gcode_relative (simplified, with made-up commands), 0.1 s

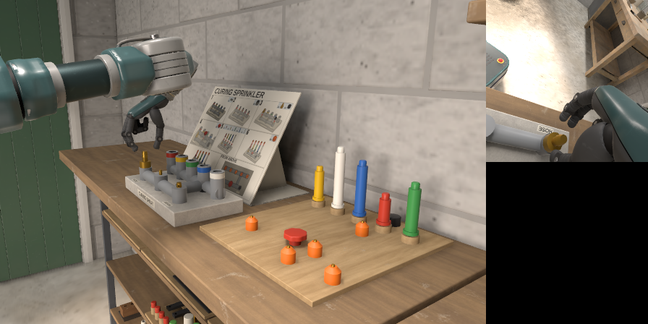R 489 -461 129, 0 -2 -100, 1 100 -2, 39, tips 15 20 124, 24 74 125, 7 73 125, -10 41 62, -22 40 56. Base. Camera -563 -398 322, 93 -29 -23, -30 -95 0

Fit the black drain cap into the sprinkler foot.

G91 G1 X-5.5 Y-1.5 Z1.7 A-1.0 B0.8 C9.4 S38.2
M100 (little) -0.6 0.1 1.0
